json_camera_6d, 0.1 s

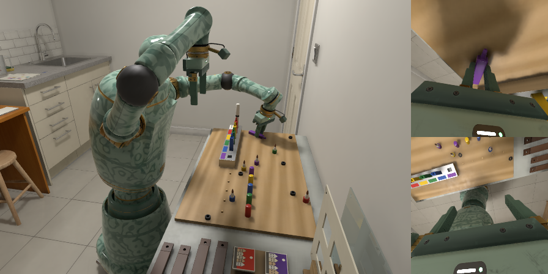R -21 -133 851, 0 90 43, -21 43 -88, 110. L 265 -16 1323, -17 79 60, -76 29 -59, 21. Base. Camera 590, -1 -90 -43
{"right": {"position": [-0.021, -0.133, 0.851], "rotation": [0.978, 0.087, -0.189, -0.208, 0.425, -0.881], "gripper": 0.110}, "left": {"position": [0.265, -0.016, 1.323], "rotation": [0.633, 0.549, -0.546, -0.756, 0.287, -0.588], "gripper": 0.021}, "base": [0.000, 0.000, 0.000]}

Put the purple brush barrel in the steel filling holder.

{"right": {"position": [-0.022, -0.133, 0.851], "rotation": [0.978, 0.086, -0.189, -0.208, 0.425, -0.881], "gripper": 0.110}, "left": {"position": [0.265, -0.022, 1.319], "rotation": [0.637, 0.543, -0.547, -0.754, 0.289, -0.590], "gripper": 0.018}, "base": [0.000, 0.000, 0.000]}
